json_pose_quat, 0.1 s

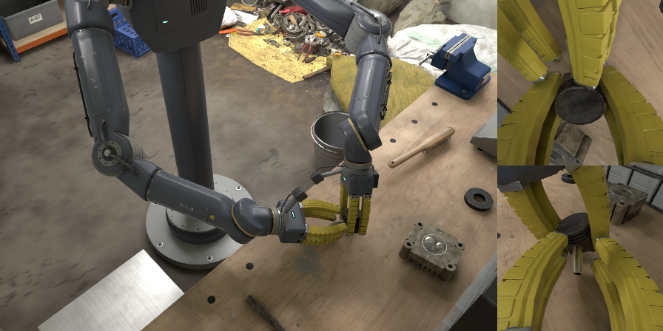R 777 61 930, 36 90 -24, 93 -38 0, 31. L 794 93 912, 37 -20 -91, -80 42 -42, 39. Camera 1182 -435 1824, -57 34 -75, 51 86 0
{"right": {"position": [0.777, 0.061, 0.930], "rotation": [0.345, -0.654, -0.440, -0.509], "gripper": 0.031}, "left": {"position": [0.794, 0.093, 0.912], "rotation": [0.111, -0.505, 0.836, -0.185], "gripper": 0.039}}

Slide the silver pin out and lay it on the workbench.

{"right": {"rotation": [0.344, -0.655, -0.439, -0.510], "gripper": 0.000}, "left": {"position": [0.794, 0.093, 0.913], "gripper": 0.030}}
